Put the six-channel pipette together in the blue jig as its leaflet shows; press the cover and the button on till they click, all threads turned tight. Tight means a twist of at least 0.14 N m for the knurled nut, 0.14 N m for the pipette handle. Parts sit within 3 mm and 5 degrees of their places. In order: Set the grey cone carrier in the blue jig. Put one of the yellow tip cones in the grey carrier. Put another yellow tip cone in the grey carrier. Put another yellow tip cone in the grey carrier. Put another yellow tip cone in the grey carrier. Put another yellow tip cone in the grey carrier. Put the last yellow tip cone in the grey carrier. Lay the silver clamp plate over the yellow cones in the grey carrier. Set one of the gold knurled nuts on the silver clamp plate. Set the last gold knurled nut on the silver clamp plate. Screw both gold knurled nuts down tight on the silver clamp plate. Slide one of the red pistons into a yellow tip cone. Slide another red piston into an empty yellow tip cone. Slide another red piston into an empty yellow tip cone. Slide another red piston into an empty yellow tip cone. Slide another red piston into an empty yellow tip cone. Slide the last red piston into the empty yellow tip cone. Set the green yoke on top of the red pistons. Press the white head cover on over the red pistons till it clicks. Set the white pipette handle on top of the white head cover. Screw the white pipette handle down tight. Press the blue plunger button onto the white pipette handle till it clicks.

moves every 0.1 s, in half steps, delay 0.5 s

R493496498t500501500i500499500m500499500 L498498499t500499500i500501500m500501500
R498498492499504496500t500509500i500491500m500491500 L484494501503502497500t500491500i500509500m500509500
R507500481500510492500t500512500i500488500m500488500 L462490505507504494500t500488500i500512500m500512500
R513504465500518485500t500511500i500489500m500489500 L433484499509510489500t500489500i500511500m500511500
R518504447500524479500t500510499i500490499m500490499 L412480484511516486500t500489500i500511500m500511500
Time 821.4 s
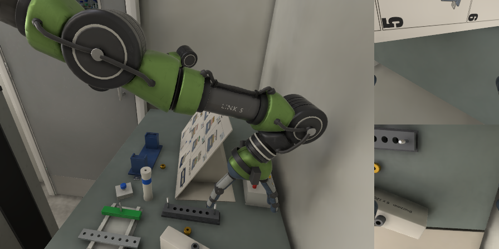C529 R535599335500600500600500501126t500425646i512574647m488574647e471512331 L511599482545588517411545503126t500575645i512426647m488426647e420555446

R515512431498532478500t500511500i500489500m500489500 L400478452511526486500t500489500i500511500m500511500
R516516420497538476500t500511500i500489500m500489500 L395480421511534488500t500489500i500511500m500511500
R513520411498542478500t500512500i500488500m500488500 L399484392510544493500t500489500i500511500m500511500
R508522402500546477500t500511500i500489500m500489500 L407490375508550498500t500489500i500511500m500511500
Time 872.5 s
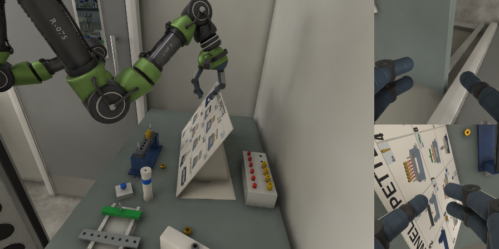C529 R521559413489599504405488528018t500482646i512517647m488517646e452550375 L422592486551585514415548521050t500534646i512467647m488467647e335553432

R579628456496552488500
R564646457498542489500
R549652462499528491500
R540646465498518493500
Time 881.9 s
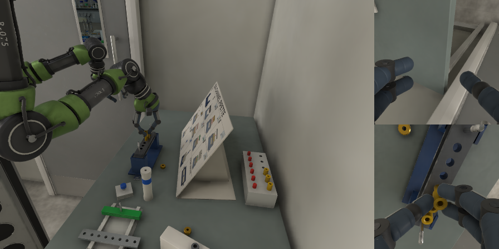C529 R465602422493600499406493466004t500489645i512510647m488512647e415555339 L422592485551585514415548521050t500534646i512467647m488467647e335553432

hold
R500502500t500502500m500497500
Rt500501500i500499500m500499500
R500500500t500499500i500501500m500501500
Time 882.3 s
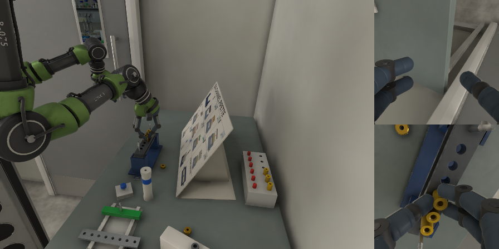C529 R465606422493600499406493466004t500489645i512509647m488512646e415555339 L422592485551585514415548521050t500534646i512467647m488467647e335553432

R500498500t500498500i500503500m500502500
R498492499t500497500i500504500m500504500
R498486499t500496500i500505500m500505500
R498470499t500495500i500506500m500505500
R503454499m500501500
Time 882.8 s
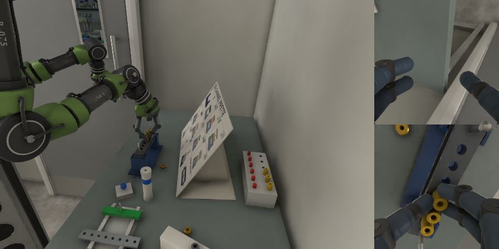C529 R465606422493600499406493466005t500489646i512510647m488513647e415555339 L422592485551585514415548521050t500534646i512467647m488467647e335553432

R517434495500502500500
R535418491498508499500i500501500
R565402483498518499500
R592392475498528499500
R615388469498536499500
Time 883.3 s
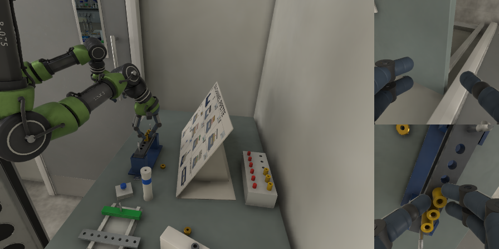C529 R465604422493600499406493466014t500484646i512514647m488517647e415555339 L422592486551585514415548521050t500534646i512467647m488467647e335553432

R630392463498542499500
R637400460496548499500
R643406455496552499500
R646416452496556499500
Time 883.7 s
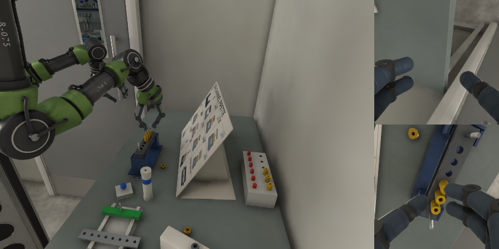C529 R470592421493600499405493469018t500482646i512517647m488517647e416556343 L422592485551585514415548521050t500534646i512467647m488467647e335553432

R652424450497560497500
R655436447495564496500
R658448444495568496500
R659466440495572496500
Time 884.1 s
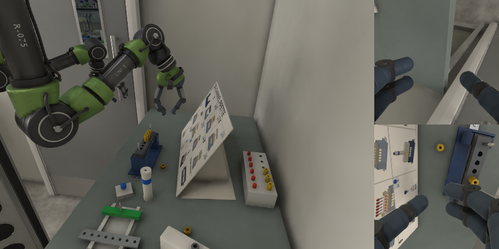C529 R490575416493600500401493491018t500482646i512517647m488517647e424557357 L422592486551585514415548521050t500534646i512467647m488467647e335553432

R660484438495576496500
R651510439495576496500
R640536441494574494500
R624568444494570492500
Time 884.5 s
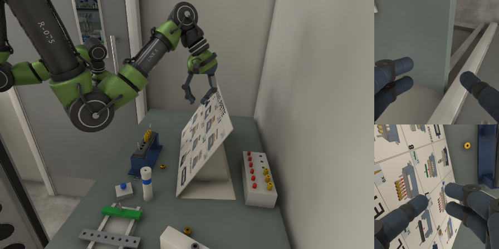C529 R514562408493600501403493524018t500482646i512517647m488517647e443553370 L422592486551585514415548521050t500534646i512467647m488467647e335553432

R605596448494564492500
R584624454496556492500
R565644459496546492500
R548652466496532492500
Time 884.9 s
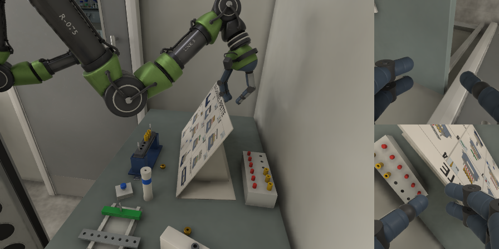C529 R541558398494600501421495562018t500482646i512517647m488517647e463545376 L422592486551585514415548521050t500534646i512467647m488467647e335553432

R533648472498520493500
R520624480499510496500
R512596485
R505558493
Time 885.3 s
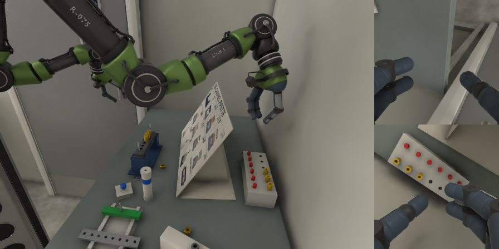C529 R560571389497600499450499586018t500482646i512517647m488517647e475539375 L422592485551585514415548521050t500534646i512467647m488467647e335553432

hold
hold
hold
hold
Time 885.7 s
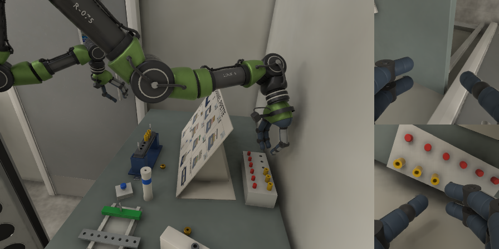C529 R568595384500600498464502593018t500482646i512517647m488517647e479536374 L423592485551585514415548521050t500534646i512467647m488467647e335553432

hold
hold
hold
hold
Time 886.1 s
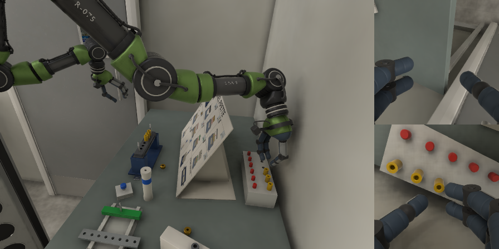C529 R569603383500600498464502593018t500482646i512517647m488517647e480535374 L422592485551585514415548521050t500534646i512467647m488467647e335553432

hold
R498518499
R498540499
R498558499
R498558499501502498500
R498540499
hold
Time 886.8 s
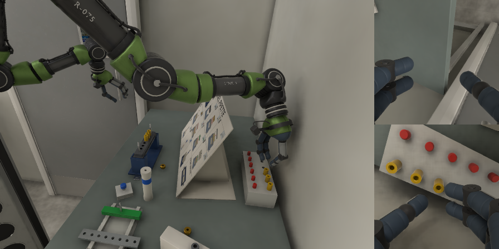C529 R569603383500600498464502593018t500482646i512517647m488517647e480535374 L422592485551585514415548521050t500534646i512467647m488467647e335553432

hold
hold
hold
R498500499500498500500t500506500i500494500m500494500
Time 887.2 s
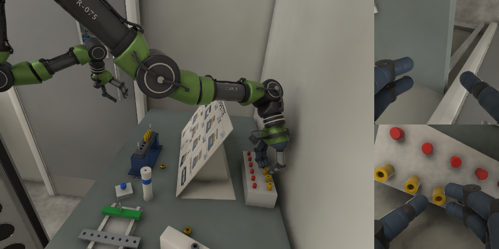C529 R569612383500600498464502593018t500482646i512517647m488517647e482533375 L422592485551585514415548521050t500534646i512467647m488467647e335553432

hold
R498500499t500506500i500494500m500494500
Rt500506500i500494500m500494500
Rt500501500i500494500m500499500
Ri500494499m500499499
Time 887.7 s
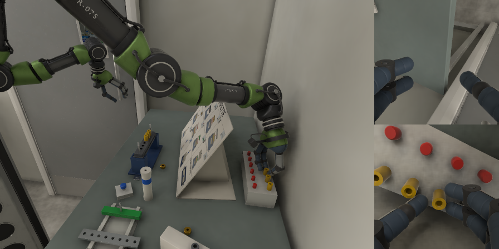C529 R569613383501600499465502593017t500482646i512517647m488517647e483533375 L422592485551585514415548521050t500534646i512467647m488467647e335553432

Rt500505498i500497499m500495498
Rt500507497i500499498
hold
hold
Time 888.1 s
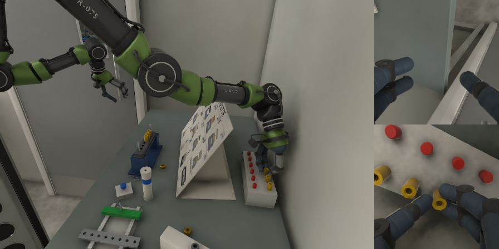C529 R569613383501600499464502593006t500488646i512510647m488511648e483533375 L422592485551585514415548521050t500534646i512467647m488467647e335553432

R498474499i500497499
R496448499
R496410501
R492382504
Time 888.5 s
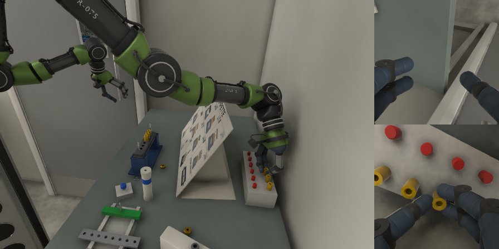C529 R569614383501600499464502593004t500489646i512509647m488511647e483533375 L422592485551585514415548521050t500534646i512467647m488467647e335553432

R483356511499498497500
R469340521499494496500
R453334530499490491500
R440334538498482489500
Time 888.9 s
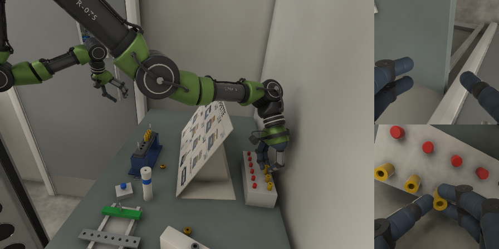C529 R569609383501600499464502593004t500489646i512510647m488511647e482534374 L423592485551585514415548521050t500534646i512467647m488467647e335553432

R426340542494476487500
R414344544490468486500
R400358543485458488500
R387374538481450489500
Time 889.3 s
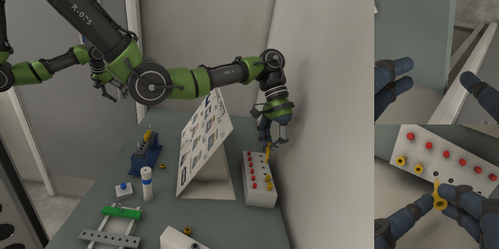C529 R566586385503600498462503593004t500489645i512510647m488511647e477538374 L422592485551585515415548521050t500534646i512467647m488467647e335553432

R376402532477442494500t500504499
R369432528475438500500
R359470522472430507500
R351504519474426512500
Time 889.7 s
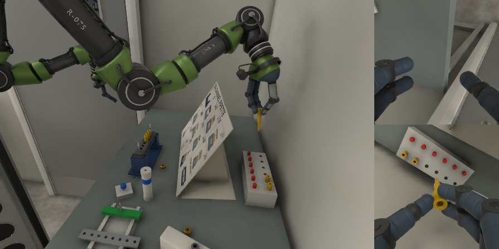C529 R555560392512599496450509586004t500489645i512510647m488511647e469542376 L422592485551585514415548521050t500534646i512467647m488467647e335553432

R343538519478422520500
R341560522486424523500
R345578526491426525500
R347588531498430525500
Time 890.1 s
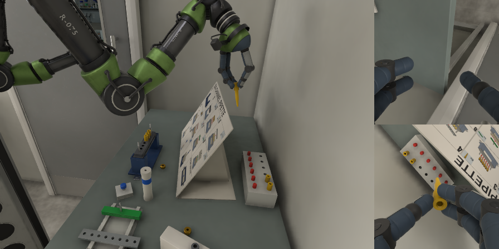C529 R535544397518598489426521564004t500489646i512509647m488511647e458547378 L422592486551585514415548521050t500534646i512467647m488467647e335553432

R352596535505434523500
R356600540509440522500i500498499m500494497
R360604548513446517500
R367606553516452516500
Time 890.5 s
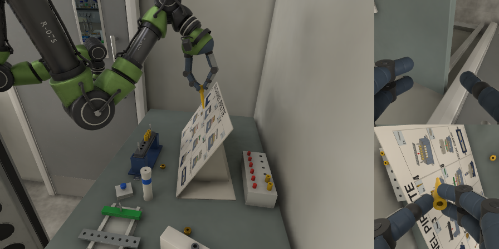C529 R510550401514598484405518524004t500489646i512509647m488511647e440554371 L422592486551585514415548521050t500534646i512467647m488467647e335553432

R380610551515462512500
R399612547516472510500
R429602534511484506500
R458586521508492503500
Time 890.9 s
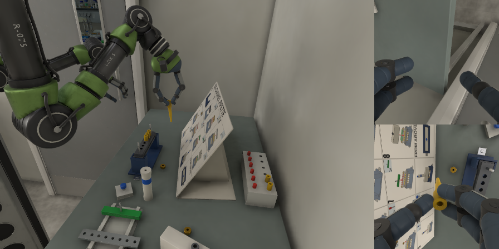C529 R486565407507599489401506488004t500489646i512509647m488511647e422557354 L422592486551585514415548521050t500534646i512467647m488467647e335553432

R481556510
hold
hold
hold
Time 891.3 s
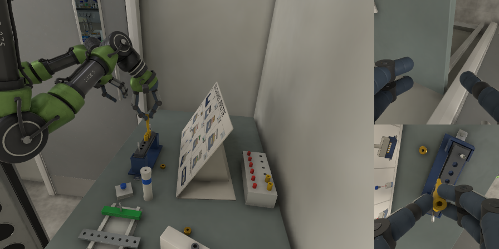C529 R467583415503600498406502467004t500489646i512509647m488511647e414555338 L422592485551585514415548521050t500534646i512467647m488467647e335553432

hold
R501504498503500503500
R503508499504500506500
R503512499
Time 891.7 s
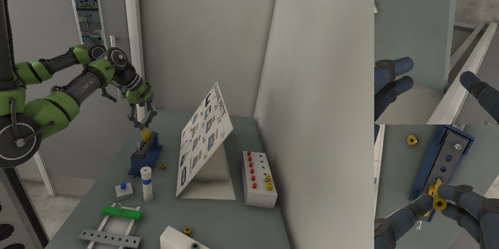C529 R463592417503600500406502465004t500489646i512509647m488511647e414553333 L422592485551585514415548521050t500534646i512467647m488467647e335553432

R503516499m500495499
R500520500
R500524500
R498530499
R499534497
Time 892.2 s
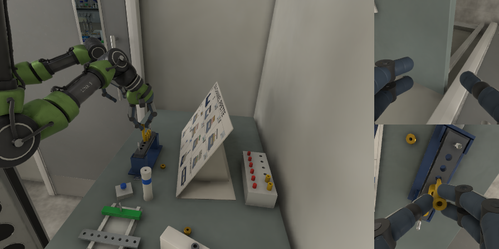C529 R463592417501600501406501465004t500489646i512509647m488511647e413553332 L422592485551585514415548521050t500534646i512467647m488467647e335553432

R499538497
R499540497
R498538499
R498536499
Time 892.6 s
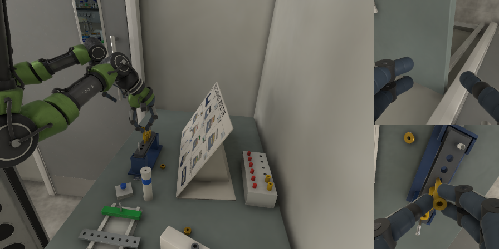C529 R464595417500600502406500465004t500489646i512510647m488511647e413553332 L422592485551585514415548521050t500534646i512467647m488467647e335553432

R498524499
hold
hold
hold
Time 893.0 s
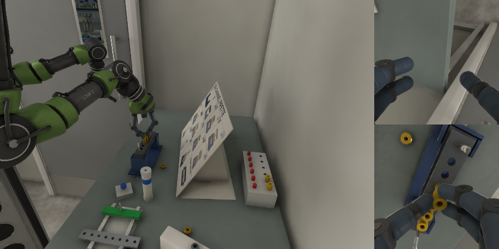C529 R464602417500600502406500465004t500489646i512510647m488511647e412553331 L422592485551585514415548521050t500534646i512467647m488467647e335553432

R500502500t500502499i500499500m500497499
Rt500501500i500500501m500500501
R500500500t500498500i500502500m500502500
R498498499t500497500i500503500m500503500
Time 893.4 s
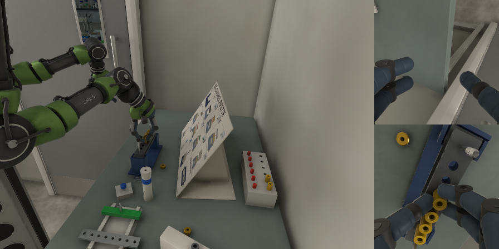C529 R464606417500600502406501465004t500489646i512509647m488511647e412553331 L422592485551585514415548521050t500534646i512467647m488467647e335553432

R498494499t500496499i500504499m500504499
R498486499t500494500i500507500m500506500
R500468500i500505500m500504499
R503450499t500497500
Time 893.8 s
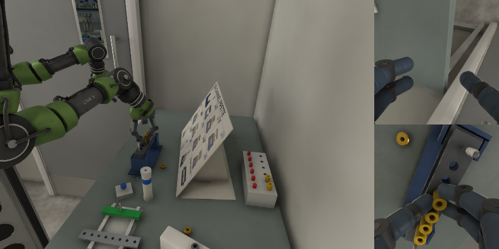C529 R464606417500600502406501465005t500489646i512510647m488511648e412553331 L422592485551585514415548521050t500534646i512467647m488467647e335553432

R518432496500502500500m500500499
R538420488500506500500
R573408479500516500500
R601402472500526500500
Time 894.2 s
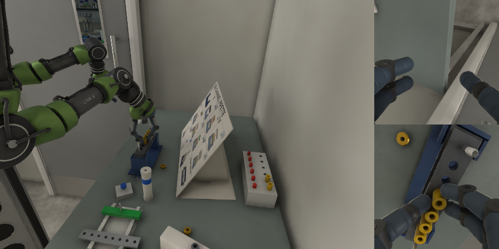C529 R464606417500600502406500465013t500484646i512514646m488515647e412553331 L422592485551585514415548521050t500534646i512467647m488467647e335553432

R626400468499536502500
R639404467499544502500
R648406466499550504500
R650408466501554504500
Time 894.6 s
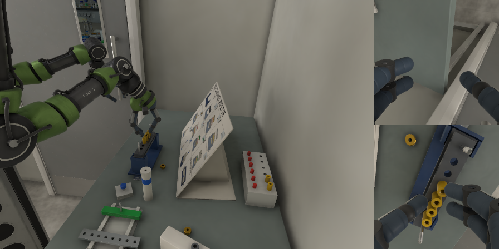C529 R466596417500600502406501466018t500482646i512517647m488517646e412553333 L422592485551585514415548521050t500534646i512467647m488467647e335553432

R652412465501560504500
R652416465501564504500
R658424463500572506500
R658434461500576506500
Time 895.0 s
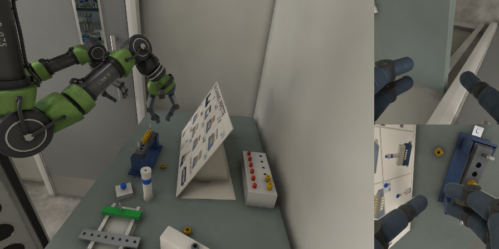C529 R484580412499600503401500483018t500482646i512517647m488517646e416556347 L422592485551585514415548521050t500534646i512467647m488467647e335553432

R656454456498578506500
R648478453496578505500
R635510448493576502500
R621540445492572499500
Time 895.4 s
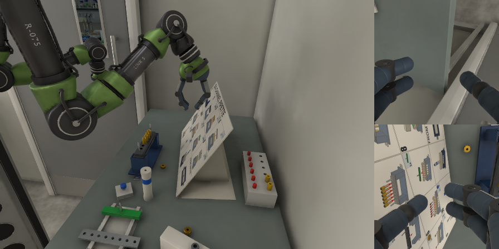C529 R509566407497600504401496516018t500482646i512517647m488517646e435556364 L422592486551585514415548521050t500534646i512467647m488467647e335553432

R606578440491566497500
R595606436491560495500
R579632433492550493500
R566644432493540491500
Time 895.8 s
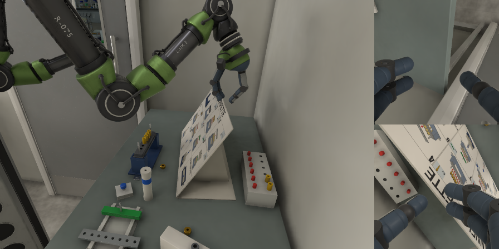C529 R536557400494600506417492556018t500482646i512517647m488517646e459547374 L422592486551585514415548521050t500534646i512467647m488467647e335553432

R549648435494528492500
R536640441494516492500
R521616452498508495500
R509590463
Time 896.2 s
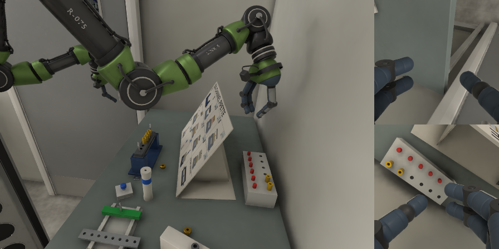C529 R555567390496600503445495584018t500482646i512517647m488517646e472541375 L422592485551585514415548521050t500534646i512467647m488467647e335553432

R502554477
hold
hold
hold
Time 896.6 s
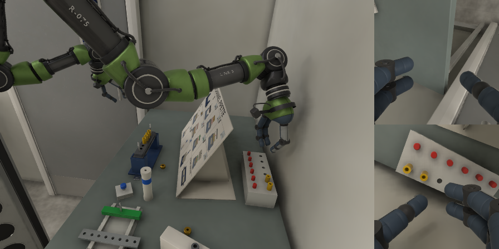C529 R565591379499600500463500593018t500482646i512517647m488517646e476539371 L423592485551585514415548521050t500534646i512467647m488467647e335553432

hold
hold
R499522502498500499500
R501544503
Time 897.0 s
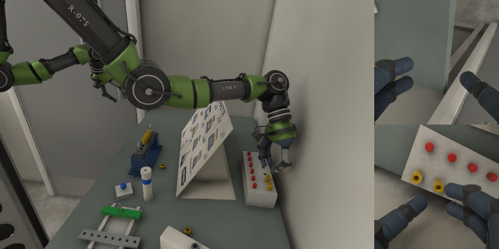C529 R567602374500600499464501593018t500482646i512517647m488517646e477538370 L422592485551585514415548521050t500534646i512467647m488467647e335553432

R499560502
R500558500
R498540499
R498520499
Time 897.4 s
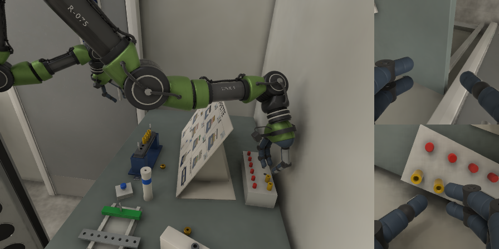C529 R567603374501600499464501593018t500482646i512517647m488517646e477539370 L422592485551585514415548521050t500534646i512467647m488467647e335553432

hold
hold
hold
Rt500505500i500495500m500496500
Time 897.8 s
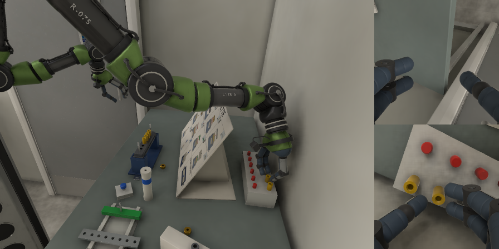C529 R567612375501600498464502593018t500482646i512517647m488517646e479537370 L423592485551585514415548521050t500534646i512467647m488467647e335553432

hold
Rt500505500i500495500m500496500
Rt500505500i500494500m500495500
Rt500505500i500495500m500495500
Rt500506500i500494500m500495500
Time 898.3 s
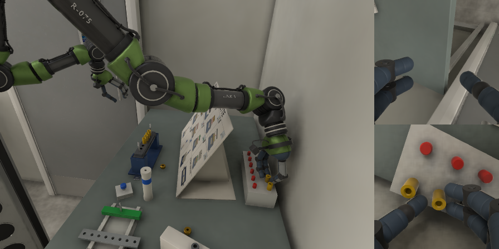C529 R568613375501600498464502593018t500482646i512517647m488517646e480536371 L422592485551585514415548521050t500534646i512467647m488467647e335553432

Rt500502499i500498499m500499499
Rt500504497i500497498m500497498
Rt500504497i500498498
Rt500504498
